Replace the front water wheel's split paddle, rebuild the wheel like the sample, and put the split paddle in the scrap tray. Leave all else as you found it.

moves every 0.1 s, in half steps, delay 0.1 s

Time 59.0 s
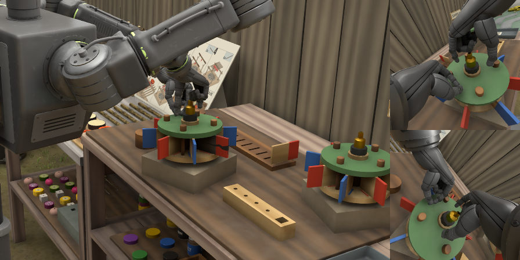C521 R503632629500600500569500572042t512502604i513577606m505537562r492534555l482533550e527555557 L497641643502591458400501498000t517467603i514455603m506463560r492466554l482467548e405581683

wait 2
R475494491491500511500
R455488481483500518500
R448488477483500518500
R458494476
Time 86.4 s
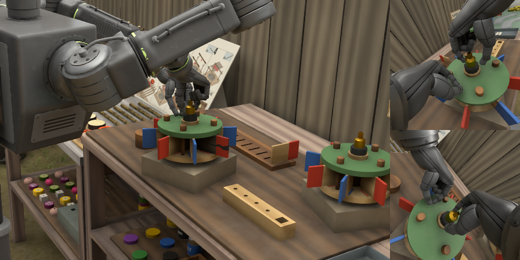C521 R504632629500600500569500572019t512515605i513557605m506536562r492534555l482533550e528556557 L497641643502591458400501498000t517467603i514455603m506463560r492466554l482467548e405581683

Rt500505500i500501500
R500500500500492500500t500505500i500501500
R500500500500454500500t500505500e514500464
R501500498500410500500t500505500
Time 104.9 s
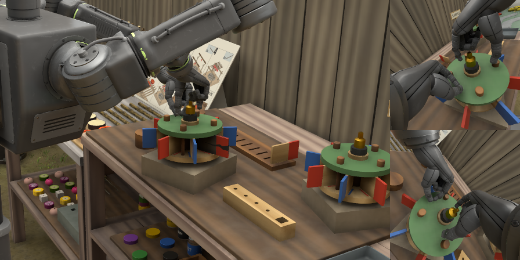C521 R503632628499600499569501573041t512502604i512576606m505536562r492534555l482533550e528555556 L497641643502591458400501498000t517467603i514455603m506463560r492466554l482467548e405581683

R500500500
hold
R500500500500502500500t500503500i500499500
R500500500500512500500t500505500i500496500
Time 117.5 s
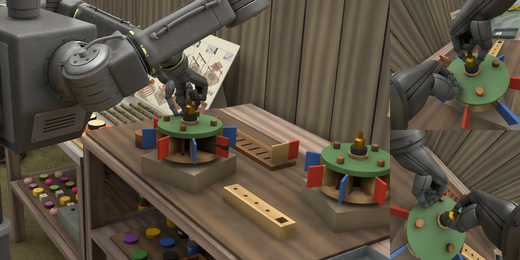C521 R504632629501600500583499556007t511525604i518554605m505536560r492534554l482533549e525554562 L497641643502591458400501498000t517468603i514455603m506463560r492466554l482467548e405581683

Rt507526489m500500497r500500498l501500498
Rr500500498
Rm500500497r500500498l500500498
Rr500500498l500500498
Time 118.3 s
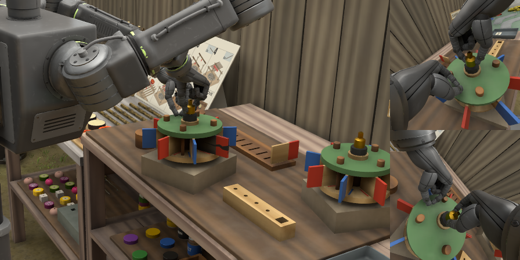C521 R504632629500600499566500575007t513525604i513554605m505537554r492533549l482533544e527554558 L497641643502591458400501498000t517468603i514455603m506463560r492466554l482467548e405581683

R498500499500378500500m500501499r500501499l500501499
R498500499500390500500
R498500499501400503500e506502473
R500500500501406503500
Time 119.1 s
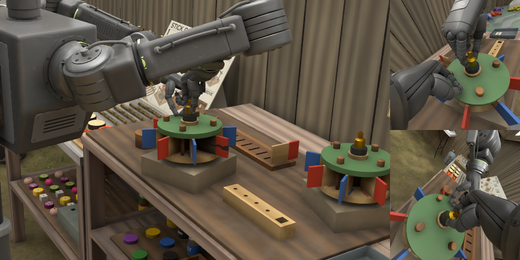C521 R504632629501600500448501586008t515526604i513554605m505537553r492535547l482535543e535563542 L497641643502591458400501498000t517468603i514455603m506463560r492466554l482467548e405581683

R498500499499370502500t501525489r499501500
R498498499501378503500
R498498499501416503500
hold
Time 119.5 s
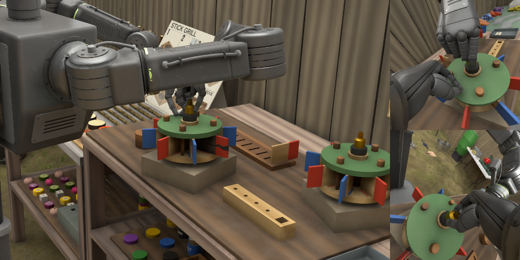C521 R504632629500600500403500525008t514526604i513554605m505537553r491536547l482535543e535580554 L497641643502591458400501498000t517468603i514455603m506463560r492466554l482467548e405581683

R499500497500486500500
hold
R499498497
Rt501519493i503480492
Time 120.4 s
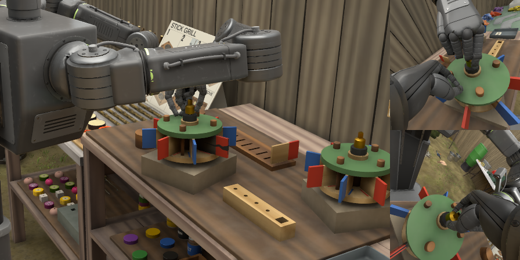C521 R504632629500600500402500519012t513523604i512556605m505537553r491536547l482535543e535580555 L497641643502591458400501498000t517468603i514455603m506463560r492466554l482467548e404581683

R502502501501590498500t501497500i500504500e513466438
R500500500500618500500
R501498498502626501500i500501500m500500502r500500501l500500501
R498498499502616501500t499499500m500499505e484406463
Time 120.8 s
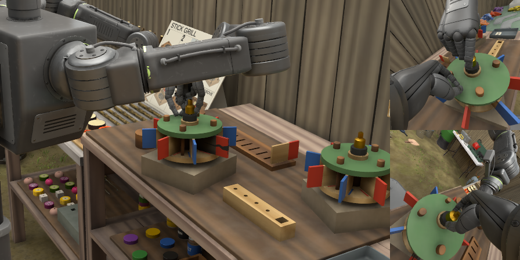C521 R504632629501600499424502565017t514520604i512560606m505538553r491536547l482535543e537574547 L497641643502591458400501498000t517468603i514455603m506463560r492466554l482467548e404581683

R498498499502604501500t499499500m500500505r500498505l501498504
R498500499502594501500m500500505r500499503l500499503e463398509
R498500499501592503500m500500504r501498504e481452510
R498500499502594501500m500499503r500499503l500500501
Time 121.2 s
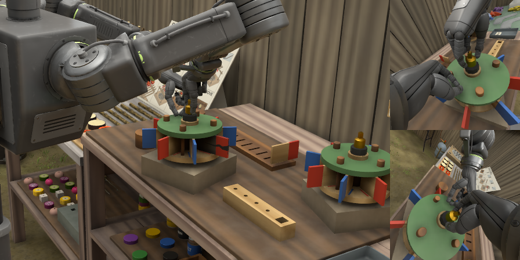C521 R504632629501600499476501597017t513519604i512559606m506537559r491534551l482534547e532557543 L497641643502591458400501498000t517468603i514455603m506463560r492466554l482467548e405581683

R501500503502604501500m500500502l501500501
R502500504503616499500m500500502r500500503l501499503
R500500504503626499500r500500501e478500575
R501498503501632498500r500501501e458480598
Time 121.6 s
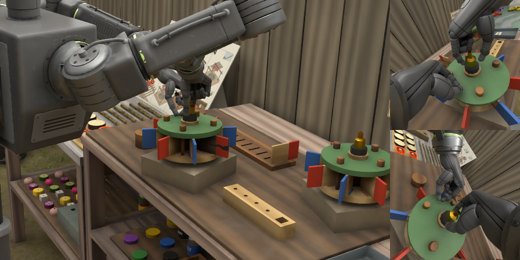C521 R504632629499600499537501593017t513519604i512560606m506536562r492533555l482533549e532557547 L497641643502591458400501498000t517468603i514455603m506463560r492466554l482467548e405581683

R499498502502610497500e450468591
R500498500499568497500
hold
R501500498498508499500
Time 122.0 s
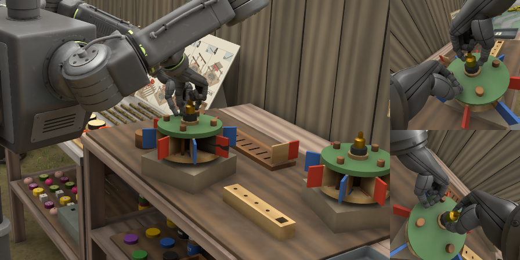C521 R504632629500600500582500557017t513519604i512560606m506536562r492534555l482533550e525553561 L497641643502591458400501498000t517467603i514455603m506463560r492466554l482467548e405581683

hold
hold
Rt499505500i500494500
hold
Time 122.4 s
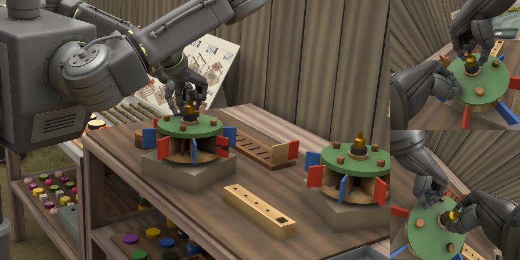C521 R504632629500600500583500556017t513519604i512559606m506536562r492534555l482533550e524553562 L497641643502591458400501498000t517467603i514455603m506463560r492466554l482467548e405581683

Rt500505500i501494500
Rt500504500i500499499
Rt500502500
Rt501509497i502486496m500500499r500500499l500500499
Rt502520493i504475491m500500497r500500497l500500498
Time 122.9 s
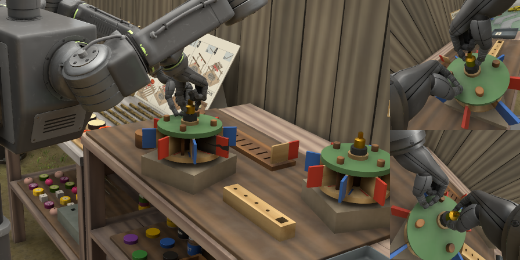C521 R504632629500600500583500556009t513525604i513555605m506537562r492534555l482533549e524553562 L497641643502591458400501498000t517468603i514455603m506463560r492466554l482467548e405581683

Rt503527488i506468486l501500498
Ri506470486m500500497l501500498
Rm500500497r500500498l501500498
Rr500500498
Rm500500497r500500498l500500498
R500500500500476500500
R500500500500436500500m500500497r500500498l500500498e525504448
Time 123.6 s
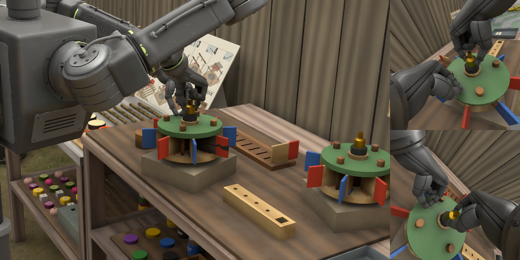C521 R504632629501600500583500556008t513525604i513554605m506537557r492534551l483533546e524553562 L497641643502591458400501498000t517468603i514455603m506463560r492466554l482467548e405581683

R500500500499396502500
R499498497499376502500e535508412
R499500497499376502500m500501499r500501498l500501499e531516421
R499500497502384501500
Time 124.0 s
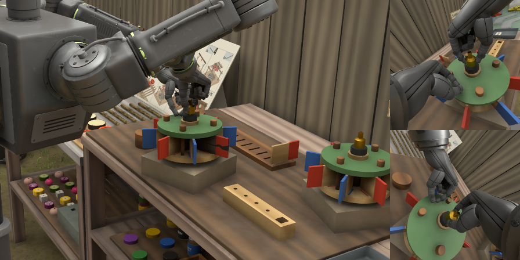C521 R504632629500600499546501589007t512526604i513554605m506537554r492534549l482533544e529554551 L497641643502591458400501498000t517468603i514455603m506463560r492466554l482467548e404581683

R498500499502392501500e516520463
R500500500502398501500e526552471
R499498502502402501500e537600480
R500498500501400503500
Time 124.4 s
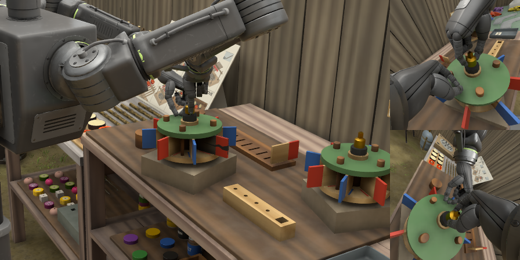C521 R504632629501600499481501598008t512526604i513554605m506538553r492535548l482534544e533557543 L497641643502591458400501498000t517468603i514455603m506463560r492466554l482467548e405581683

R501500498499388502500
R498500499499376502500
R498500499499370502500e492560574
R498498499501380503500e483532582
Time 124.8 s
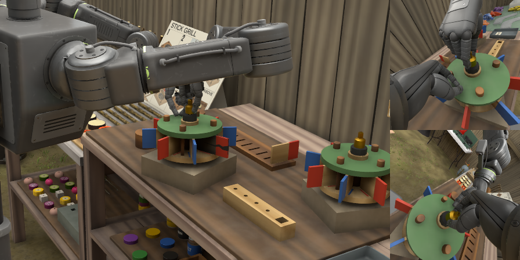C521 R504632629501600499426501567008t512526604i513554605m506538553r492535548l482534544e537576545 L497641643502591458400501498000t517468603i514455603m506463560r492466554l482467548e405581683

R498498499502420501500
R499498497502460501500
hold
hold
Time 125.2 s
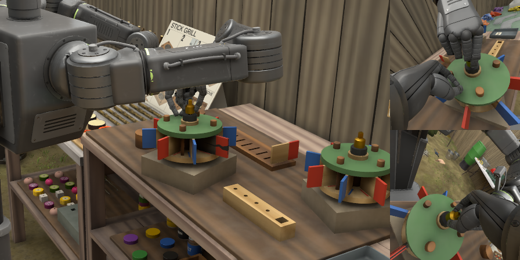C521 R504632629500600500402500520008t512525604i513554605m506538553r492535548l482534544e535580555 L497641643502591458400501498000t517468603i514455603m506463560r492466554l482467548e405581683

hold
Rt503518494i504480493r500501500l500501500
R500496500t501504499i501495499r500501500l500501500
Rt500499500i499501500r500499500l500499500
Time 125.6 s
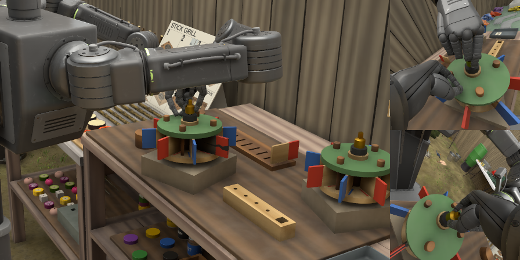C521 R504632629499600500402499518008t512525604i513554605m506538553r492535548l482534543e535580555 L497641643502591458400501498000t517468603i514455603m506463560r492466554l482467548e405581683

R499498497499508497500t501499500i499501500r500499500l500499500
R499498497499544497500t501499500i499502500
R501500498499586497500t501499500i500502500e513470441
R500500500500618500500t500496500i499505500m500499502r500500501l500500501
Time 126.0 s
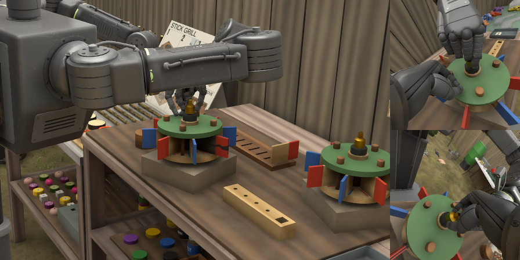C521 R504632629501600500405501531013t512522604i513556606m506538553r492534548l482534543e536578551 L497641643502591458400501498000t517468603i514455603m506463560r492466554l482467548e405581683

R501500498502626501500t501496500i500503500m500500505l501499502e502428432
R500500500503620502500t501497500i500502499r500500504l501499504
R500498500503608502500t501499500m499500505
R497500498502602501500m499499504e480432498
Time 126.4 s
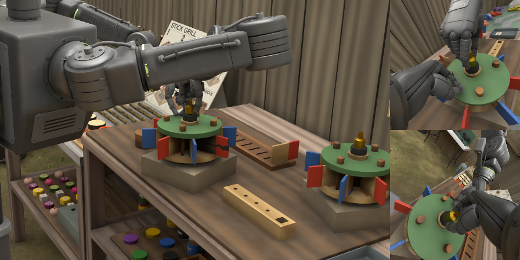C521 R504632629501600499443501582018t512519604i513560606m506537557r492534549l482533545e536569543 L497641643502591458400501498000t517468603i514455603m506463560r492466554l482467548e404581683

R497500498500602500500m500499504r500500502l500500501e490472506
R497500501502608501500m500500502l500500502
R501498503503616499500m500500502r500500502
R501500505503624499500m500500502e485500565
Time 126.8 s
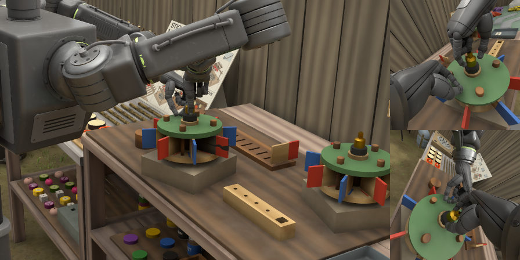C521 R504632628500600499509501600018t513518604i513560605m505537561r492534553l482532548e534561544 L497641643502591458400501498000t517468603i514455603m506463560r492466554l482467548e405581683

R500500504503630499500r500500502l500500501e466478591
R501500503501628498500e440446608
R500500500502594497500e441444586
R500498500
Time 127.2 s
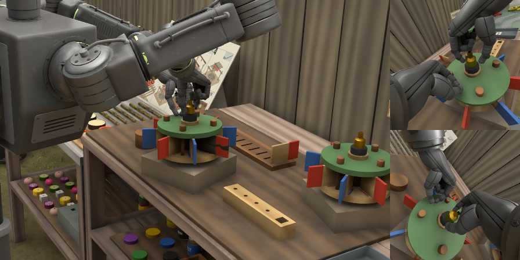C521 R504632629499600500568501573018t513518604i513560605m505536562r492534555l482532550e529557555 L497641643502591458400501498000t517468603i514455603m506463560r492466554l482467548e405581683

R500500500499518497500
hold
hold
Rt500502500i500499500
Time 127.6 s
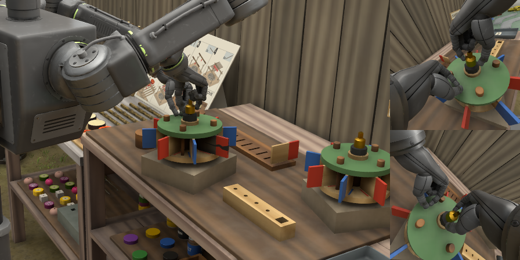C521 R504632629500600500583499556018t513518604i513560605m505536563r492534555l482532550e524553562 L497641643502591458400501498000t517468603i514455603m506463560r492466554l482467548e405581683

Rt500504500i500496500e497494501
R501498498t500504500
Rt500504500e493488500
Rt500504500i500496500
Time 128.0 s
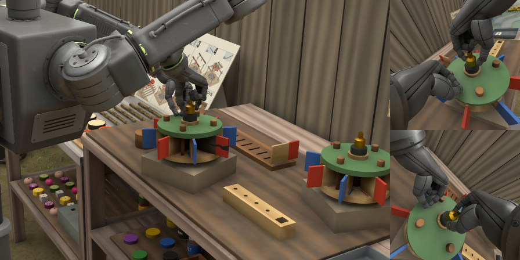C521 R504632629501600500583499556013t513522604i513558605m505536563r492534555l482532550e524552562 L497641643502591458400501498000t517468603i514455603m506463560r492466554l482467548e405581683

R500500500i500501500
Rt500499500i500501500
Rt500504499i500495499m500500499
Rt501510497i501488497m500500497r500500498l500501498
Rt501514496i502485496l501500498
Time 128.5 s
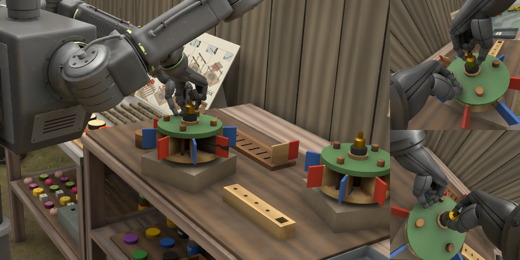C521 R504632629501600500583500556010t513524604i513557605m505536562r492534555l482532550e523551562 L497641643502591458400501498000t517468603i514455603m506463560r492466554l482467548e405581683

Rm500500497r500500497l501500498
R500500500t501514496m500500497l501500498
R500502500i502487496r499500498
Rm500500497r499500498l500500498
Rr500500498l500500498
hold
R500500500500496500500m500500498r500501498l500501498
R500500500499458502500
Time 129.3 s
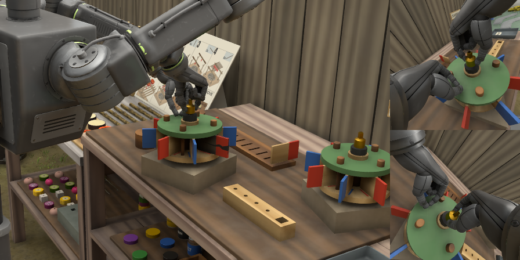C521 R504632629501600500583499556008t513525604i513555605m506537556r492534550l482533545e523551562 L497641643502591458400501498000t517467603i514455603m506463560r492466554l482467548e405581683

R500502500499414502500e533508434
R501502498499378502500t502513496m500501498r500501498l500501499
R499502497500366500500e541524408
R499502497500372500500e536532426
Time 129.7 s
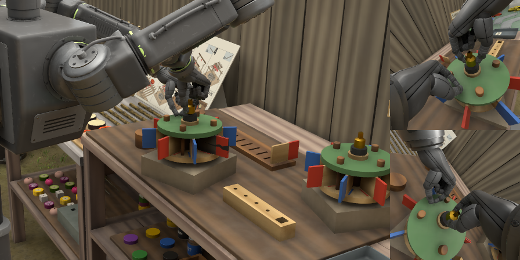C521 R504632629500600499554501584008t512526604i513555605m506537554r492535548l482534544e527552554 L497641643502591458400501498000t517468603i514455603m506463560r492466554l482467548e405581683

R500502500502386501500
R502500501502398501500e522538469
R501500503502400501500e534586478
R499502502501398503500
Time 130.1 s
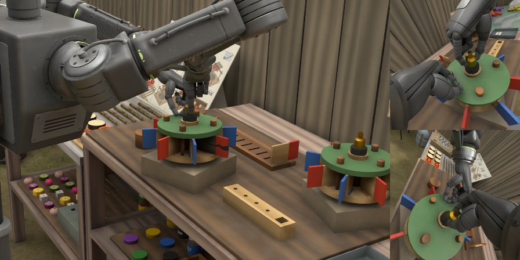C521 R504632629501600499486501599008t512526604i513556605m506538553r492535547l482535543e532556544 L497641643502591458400501498000t517468603i514455603m506463560r492466554l482467548e405581683

R500500500501408503500
R498496499501440503500
R498492499501472503500
R498488499
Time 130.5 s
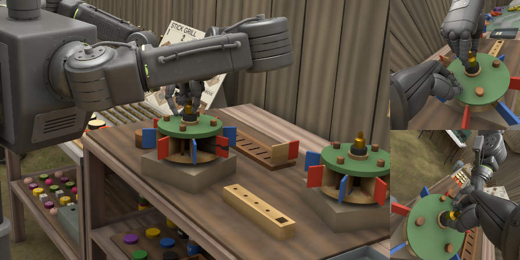C521 R504632629501600500436501577008t513526604i513556605m506538553r492535547l482535543e537573542 L497641643502591458400501498000t517468603i514455603m506463560r492466554l482467548e404581683

R498486499
hold
hold
hold
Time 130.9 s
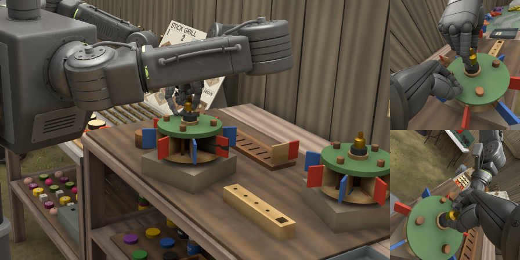C521 R504630629500600500435500576008t513526604i513556605m506538553r492535547l482535543e537573542 L497641643502591458400501498000t517468603i514455603m506463560r492466554l482467548e405581683

hold
R500492500
R507484495500504500500
R542484471500518500500
R584490442500536500500e505494415
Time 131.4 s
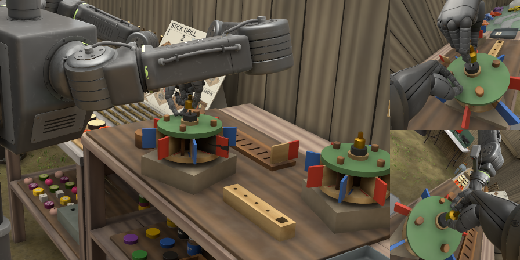C521 R504628629500600500436500577008t513526604i513556605m506538553r492535547l482535543e537572542 L497641643502591458400501498000t517468603i514455603m506463560r492466554l482467548e405581683

R617496422500548500500e503498386
R626498413500554500500e496502382
R629500413500554500500e490510388
R626502413498556499500e485514397
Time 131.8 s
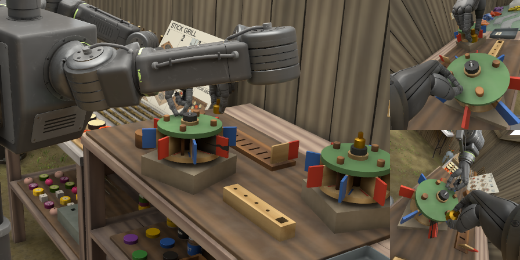C521 R523627616500600501460499592008t513526604i513556605m506538553r492535547l482535543e538572525 L497641643502591458400501498000t517468603i514455603m506463560r492466554l482467548e405581683

R625512415498558499500e482520407
R618532420498556499500e482522423
R590572439498540499500e489528455
R559612462e501538487
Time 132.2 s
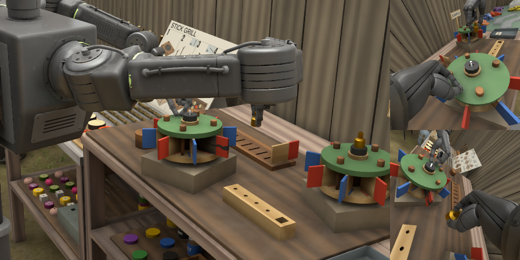C521 R544631601500600501492499600008t513526604i513556605m506538553r492535547l482535543e535575508 L497641643502591458400501498000t517468603i514455603m506463560r492466554l482467548e405581683

R528642484e510542515
R510650494e514546529
R501640498e512544535
R498620499501500498500e511540534
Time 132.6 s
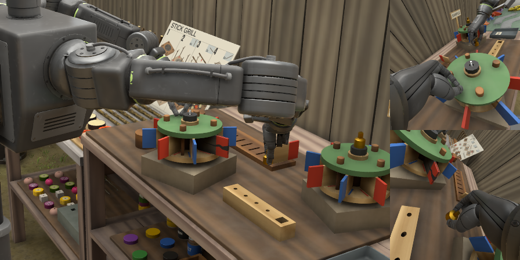C521 R550654598500600500498500600008t513526604i513556605m506538553r492535547l482535543e535581507 L497641643502591458400501498000t517468603i514455603m506463560r492466554l482467548e405581683

R497592501e508530530
R499566502
R498546499
R500532500
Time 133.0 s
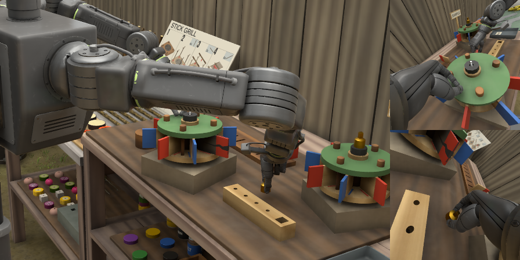C521 R550669598500600500498500600008t513526604i513556605m506538553r492535547l482535543e537587512 L497641643502591458400501498000t517468603i514455603m506463560r492466554l482467548e404581683

R498520499
R499510502
hold
hold
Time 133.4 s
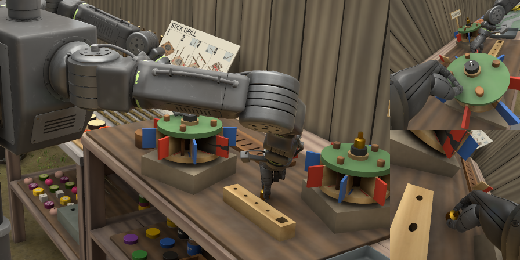C521 R550673598500600500498500600008t513526604i513555605m506538553r492535547l482535543e537589514 L497641643502591458400501498000t517468603i514455603m506463560r492466554l482467548e404581683

hold
R500500500t501506498i501493498
R500498500t500501500i500499500
R500500500t500499500i500501500
Rt500499500i500502500
Rt500498500i500502500
R499498502t500498500i500503500
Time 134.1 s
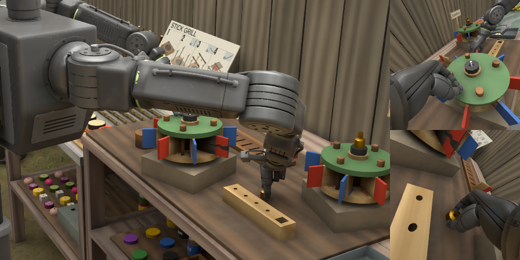C521 R550673598501600500498500600012t513524604i513558605m506538553r492535547l482535543e537589514 L497641643502591458400501498000t517468603i514455603m506463560r492466554l482467548e405581683

R499486502t500490500i500509500m500499503r500500502l500500502
R499468502t500485500i500514500m500499506r500499503l500499503
R500428500t500481500i500517500m500499507r500497504l501498503
R498390499t500485500m500500505r500499505l500499504
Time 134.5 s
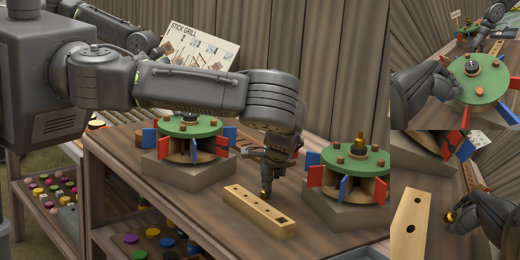C521 R550670598501600500498500600028t513513604i513569605m506536557r492535550l482534545e537589513 L497641643502591458400501498000t517468603i514455603m506463560r492466554l482467548e405581683

R500362500m500500504e488452461
R496352502r500501503e487448467
R488352509499502502500r500500502l500500501e490452478
R471360518499506502500l501500501e491456488
